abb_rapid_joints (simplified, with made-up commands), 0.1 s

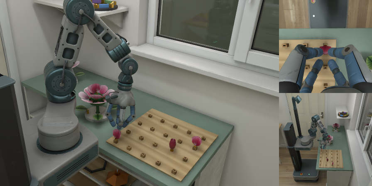R joints -46 79 11 137 8 41 -83, 342 -35 100, -19 1 -98, 70 70 -14, 24, tips 0 -21 158, 22 0 158, 0 22 157, -22 0 158. Torso joints 577. Base. Camera -416 -664 771, 73 51 -47, 59 -81 4
MoveAbsJ [-45.9,79.2,10.9,137.1,7.9,41.3,-82.7], v10, fine, tool0;
g_MoveTo 24.4;
Set_thumb [0.0,-21.4,157.6];
Set_index [21.5,0.0,157.9];
Set_middle [0.0,21.9,157.3];
Set_ring [-21.8,0.0,157.6];
Set_torso [577.5];
Set_base [0.0,0.0,0.0];

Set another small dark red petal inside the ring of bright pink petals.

MoveAbsJ [-45.9,79.1,11.6,137.4,8.0,39.9,-82.7], v50, fine, tool0;
g_MoveTo 24.6;
Set_middle [0.0,21.8,157.3];
Set_base [0.2,0.0,0.0];
